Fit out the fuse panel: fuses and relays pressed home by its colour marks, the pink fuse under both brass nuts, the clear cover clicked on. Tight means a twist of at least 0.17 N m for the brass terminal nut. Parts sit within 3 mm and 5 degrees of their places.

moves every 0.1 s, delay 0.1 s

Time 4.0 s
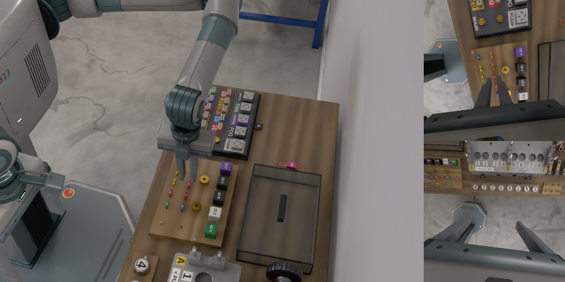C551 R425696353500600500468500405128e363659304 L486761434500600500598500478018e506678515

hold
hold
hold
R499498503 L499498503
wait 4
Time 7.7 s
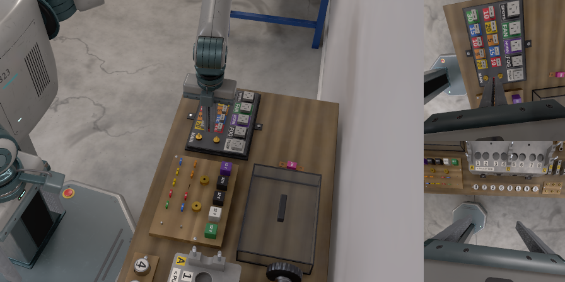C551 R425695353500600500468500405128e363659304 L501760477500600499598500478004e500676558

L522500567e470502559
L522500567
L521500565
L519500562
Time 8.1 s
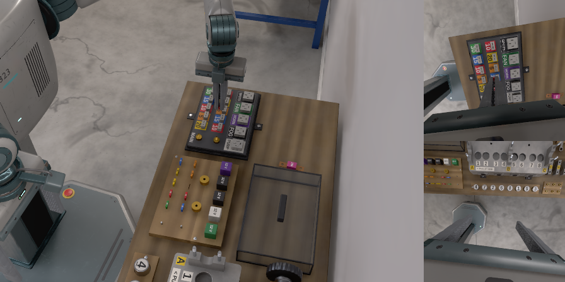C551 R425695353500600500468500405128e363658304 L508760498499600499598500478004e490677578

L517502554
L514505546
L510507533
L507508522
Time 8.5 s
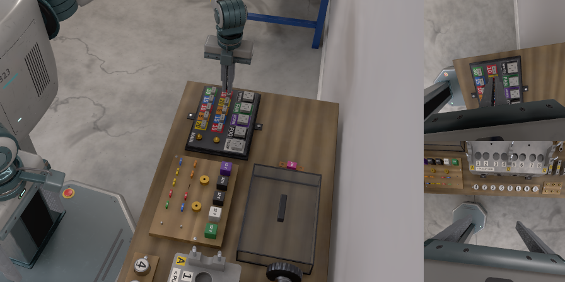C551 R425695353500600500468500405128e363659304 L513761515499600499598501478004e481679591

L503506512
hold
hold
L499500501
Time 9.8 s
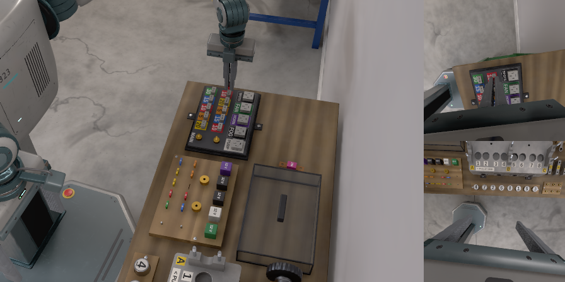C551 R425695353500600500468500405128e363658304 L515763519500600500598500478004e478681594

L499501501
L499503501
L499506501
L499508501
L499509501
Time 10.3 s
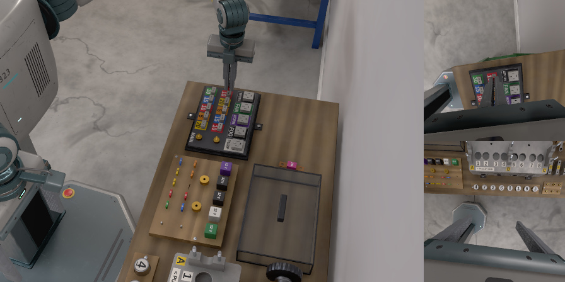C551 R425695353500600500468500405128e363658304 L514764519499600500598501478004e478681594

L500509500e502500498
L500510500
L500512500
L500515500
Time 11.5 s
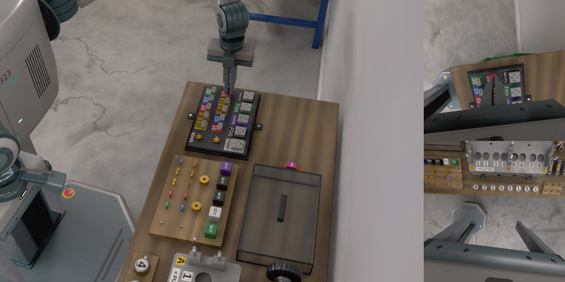C551 R425695353500600500468500405128e363659304 L515768518499600500598501478004e479682594

L500496501500500499500
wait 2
L500498501
L500499501500500500513
hold
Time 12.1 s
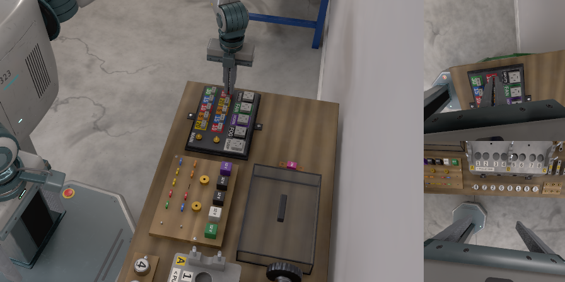C551 R425695353500600500468500405128e363659304 L514767518500600500598500478004e479682594

L499500501
hold
L499499500
L499492500
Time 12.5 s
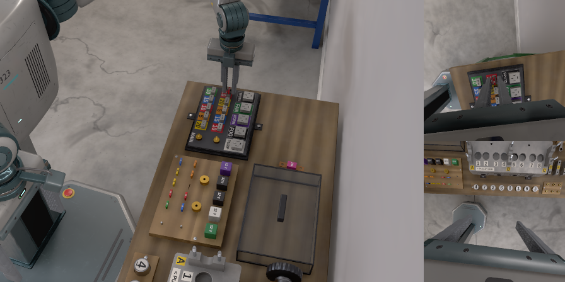C551 R425695353500600500468500405128e363659304 L515768519500600500598500478017e478682594

L498484497
L492478483
L485476467
L477481450e526488468
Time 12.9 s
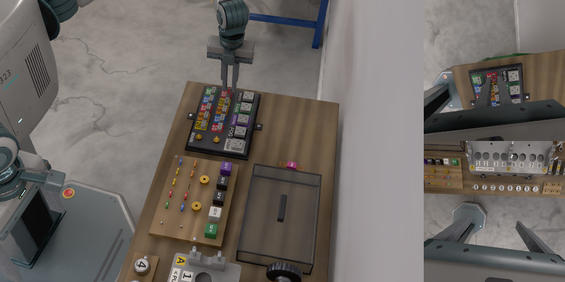C551 R425695354500600500468500405128e363659304 L514764518500600500598500478017e479681594

L473488439e533490456
L470494433e536492449
L469498431e537495440
L469498430e535495437
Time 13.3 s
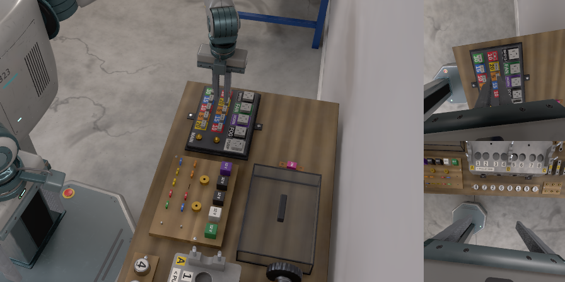C551 R425695353500600500468500405128e363658304 L507759500500600500598500478017e488677582

L469499430e533497432
L468499430e529497430
L468499430
L468500430
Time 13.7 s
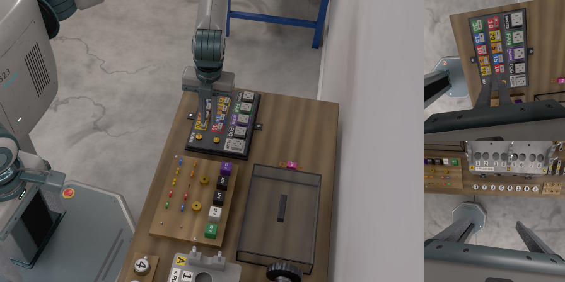C551 R425695353500600500468500405128e363658304 L498759478500600500598500478017e499676561

L468499430
L468499430
L468499430e509501420
L469499431e504500420
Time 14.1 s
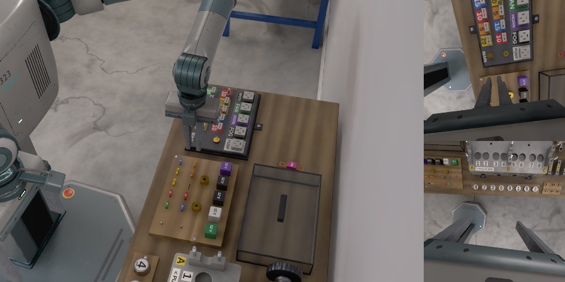C551 R425695353500600500468500405128e363659304 L488759456500600501598500478017e505676537

L469499431e500501423
L470503432e495505423
L471508437
L477518451
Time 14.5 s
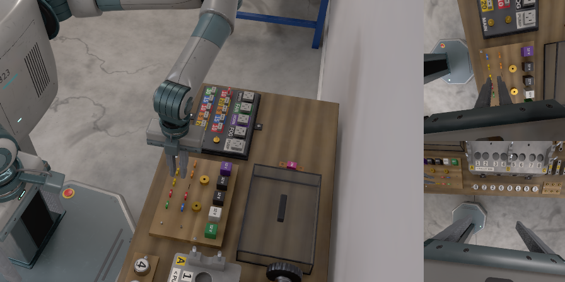C551 R425695353500600500468500405128e363658304 L479759433500600501598500478017e506676512

L484526467
L492528483
L496525493
L499516498
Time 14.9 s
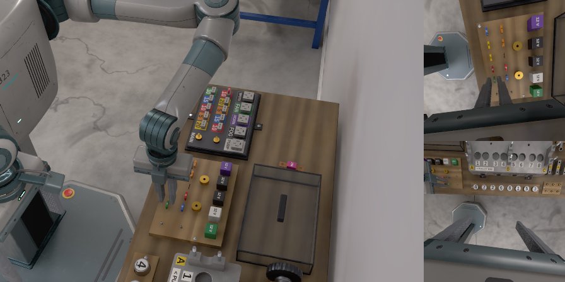C551 R425695353500600500468500405128e363658304 L473766420500600501598500478017e504681497

hold
hold
L499500501
hold
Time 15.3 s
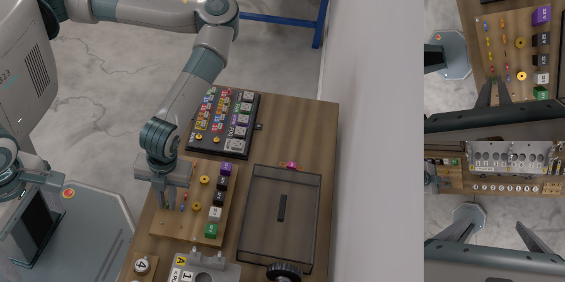C551 R425695353500600500468500405128e363658304 L473771419500600500598500478017e504684496

hold
hold
hold
L500499502
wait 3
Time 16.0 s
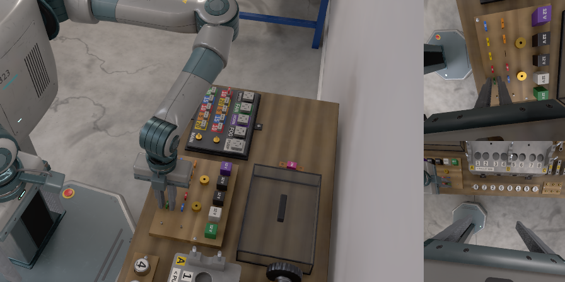C551 R425695353500600500468500405128e363658304 L473771419500600500598500478017e504684496

L499499502500500500483
hold
hold
L500499501
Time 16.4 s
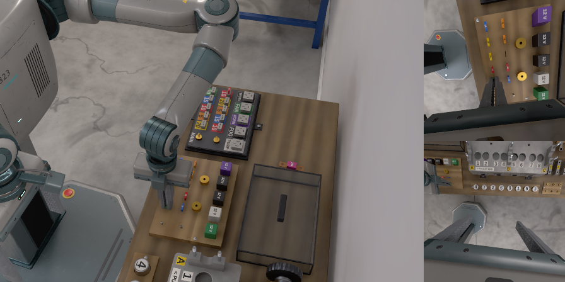C551 R425695353500600500468500405128e363658304 L473771420500600500598500478004e504684496

L500498501
L500491501
L500483503
L503474512
L506470524
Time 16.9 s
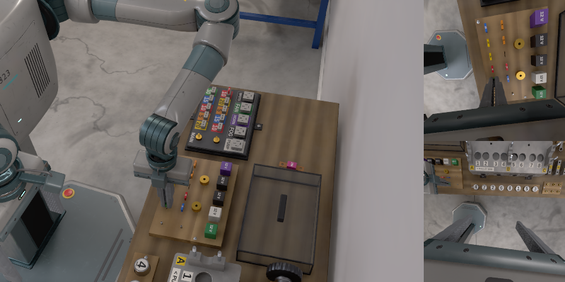C551 R425695353500600500468500405128e363658304 L473768420500600500598500478004e504683497

L511474541
L516482556e507485557
L518491566e506491568
L520496571e503495574
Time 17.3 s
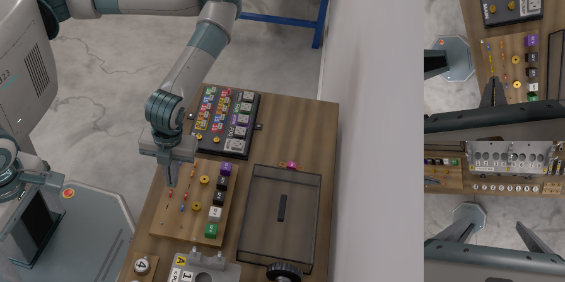C551 R425695353500600500468500405128e363658304 L477760432500600500598500478004e506677508

L520498571e499498575
L520499571e494497575
L520499571
L520500572
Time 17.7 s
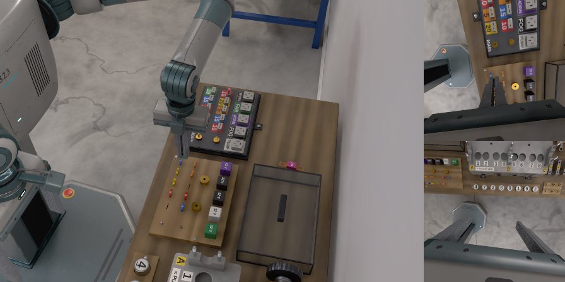C551 R425695353500600500468500405128e363658304 L483760454500600499598500478004e506676532

L520499572
L520500572
L520500572e472501573
L520500572
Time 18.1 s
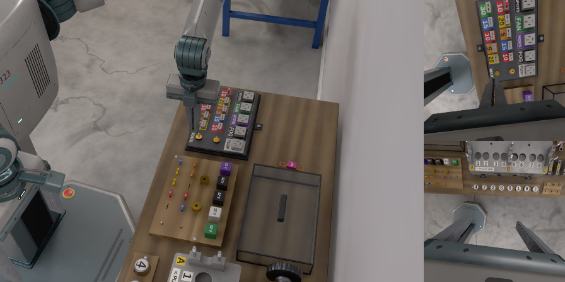C551 R425695353500600500468500405128e363659304 L490760477500600499598500478004e500676557

L520499572
L520500572
L520500570
L518502567
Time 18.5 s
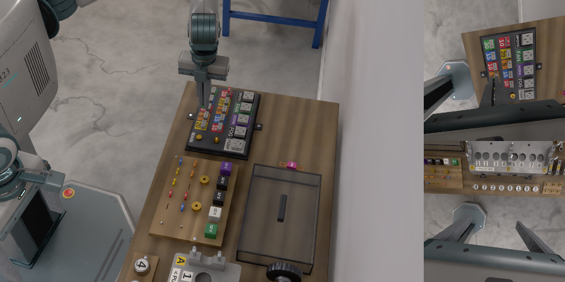C551 R425695353500600500468500405128e363658304 L496760499499600499598501478004e489677580

L516504559e463505544
L513507549e470504533
L510510535
L506511522
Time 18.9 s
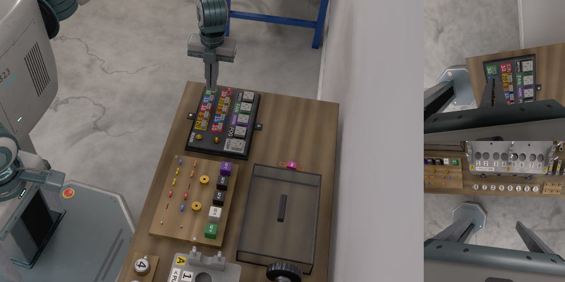C551 R425695354500600500468500405128e363658304 L502762517499600499598501478004e476679596

L502509512
hold
hold
hold
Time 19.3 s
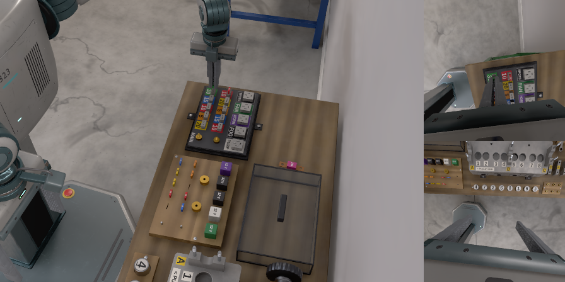C551 R425695353500600500468500405128e363658304 L503764521499600500598501478004e473681600

hold
hold
hold
L499500499
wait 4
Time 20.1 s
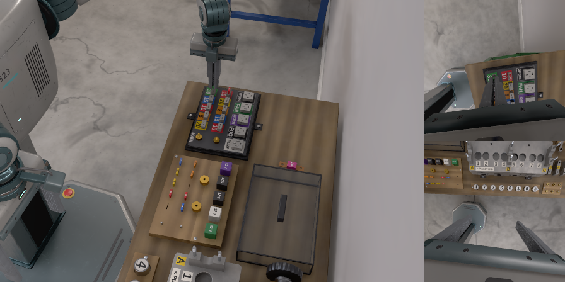C551 R425695353500600500468500405128e363658304 L503765521499600500598501478004e473681599

L500501500
L500504501
L500507501
L499509501500500499500
L499510500
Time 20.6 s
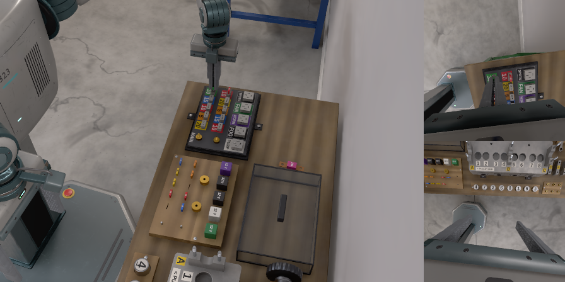C551 R425695353500600500468500405128e363658304 L503766521499600500598501478004e473681599

L499512500
L499515500
L500516500
L500510501
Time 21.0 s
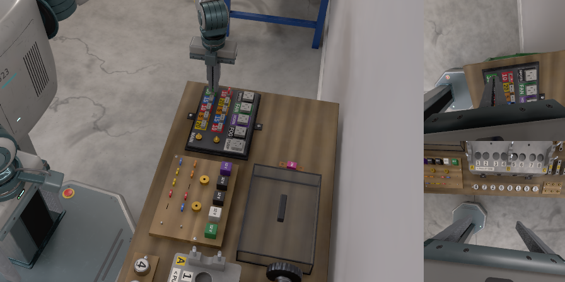C551 R424695353500600500468500405128e363658304 L503768521501600500598499478004e473682599

L499505501
L499501501
L499497501
L499496501
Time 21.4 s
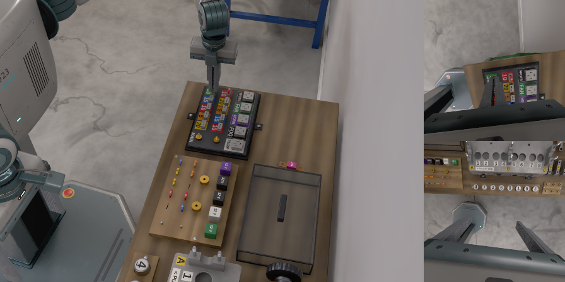C551 R425695353500600500468500405128e363658304 L503768521500600500598500478004e473682599

hold
hold
hold
hold
L500498500
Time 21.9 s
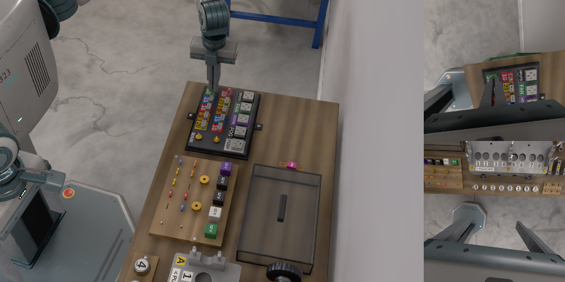C551 R425695353500600500468500405128e363658304 L503768521500600500598500478004e473682599

L500499500500500500513
hold
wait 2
L499499500
L499492500
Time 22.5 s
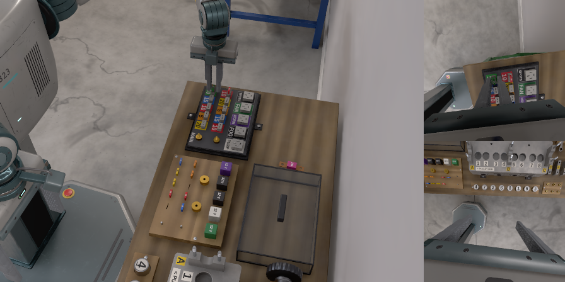C551 R425695353500600500468500405128e363658304 L503768521500600500598500478017e473682599

L498485498
L494478485
L489476470e520487478
L483480452e532486464
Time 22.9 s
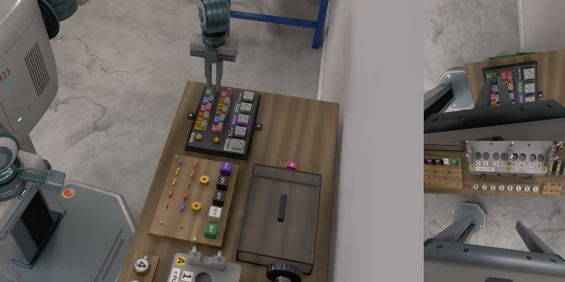C551 R425695354500600500468500405128e363658304 L503764520500600500598500478017e474681599

L479487439e541487451
L477493433e544491443
L476497430e544493437
L475499430e541495433
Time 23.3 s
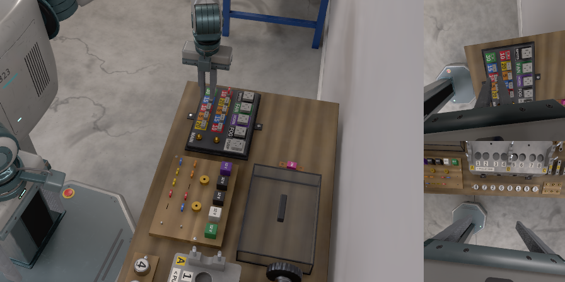C551 R425695353500600500468500405128e363658304 L497759503500600500598500478017e485677586

L475499430e538495429
L475499430
L475499429
L475500429
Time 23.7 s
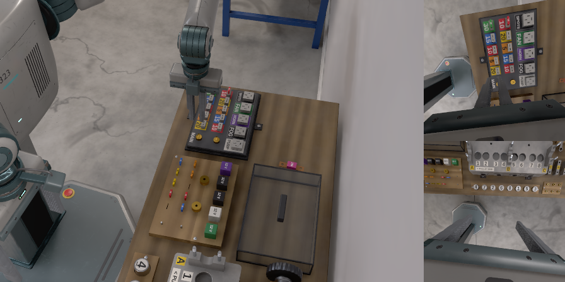C551 R425695353500600500468500405128e363659304 L490759481500600500598500478017e498675564

L475500430e520501420
L476504432e515502422
L478508436
L483518451
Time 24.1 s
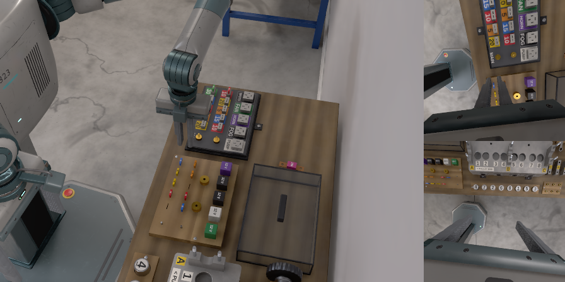C551 R425695353500600500468500405128e363658304 L483759459500600501598500478017e505675538

L488526468
L493528484
L497524494
L498515499
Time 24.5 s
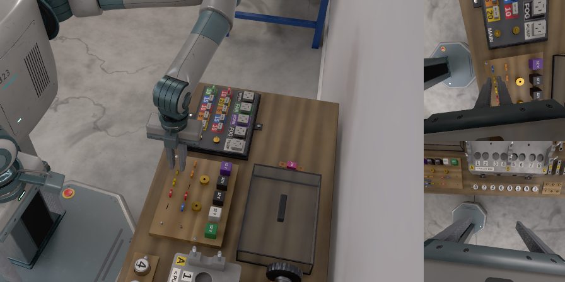C551 R425695353500600500468500405128e363658304 L478766445500600501598500478017e507680523

hold
hold
L499501501
hold
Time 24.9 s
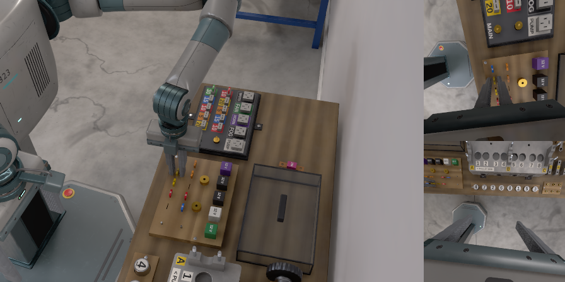C551 R425695353500600500468500405128e363658304 L478770445500600500598500478017e507683522

hold
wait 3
L500499502
hold
hold
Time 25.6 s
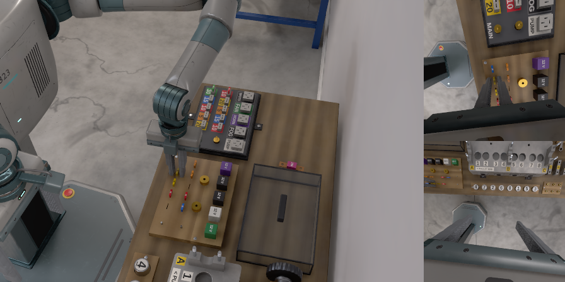C551 R425695353500600500468500405128e363658304 L478770445500600500598500478017e507683522

hold
hold
L499499501500500500483
hold
hold
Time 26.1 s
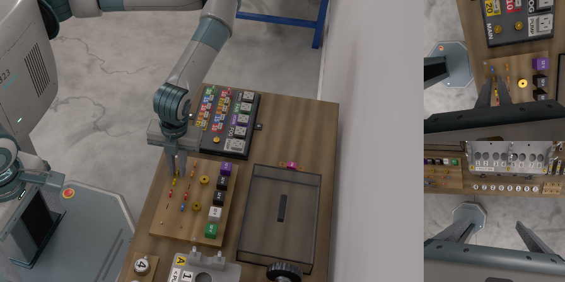C551 R425695353500600500468500405128e363658304 L478770445500600500598500478015e507683523

hold
L500495501
L500488501
L502478507
L507469516
